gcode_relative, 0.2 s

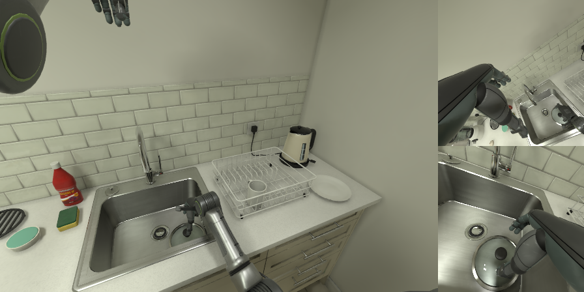R 736 -122 128, 4 28 -96, 99 -17 -1, 96, tips 18 -1 148, 28 112 149, 8 112 149, -12 48 78, -26 46 70. L 710 -23 894, 0 0 -100, -100 0 0, 114, tips 18 13 147, 25 -124 148, 5 -124 149, -15 -125 145, -33 -123 122. Camera 142 -35 842, 81 -33 -49, -37 -93 0

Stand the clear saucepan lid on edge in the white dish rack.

T1 G91 G1 X-0.7 Y0.9 Z-6.4 A0.0 B0.0 C0.0 S95.4
T2 G91 G1 X0.0 Y-0.1 Z0.0
